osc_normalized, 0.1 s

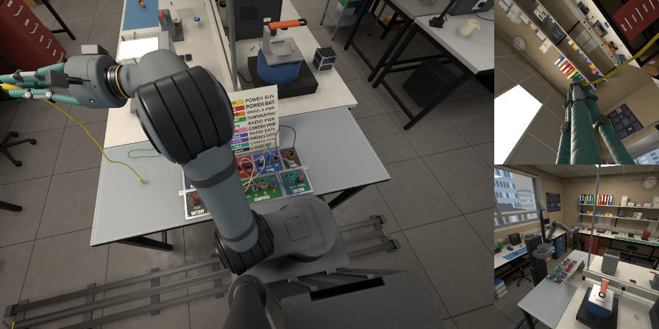R 408 564 1432, 14 99 -1, -1 -1 -100, 15. Base. Camera 2 158 1709, 46 -8 -89, -17 -98 0

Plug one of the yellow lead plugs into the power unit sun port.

[0.000, 0.000, 0.000, 0.000, 0.000, 0.000, 0.85, 0.000, 0.000, 0.000]
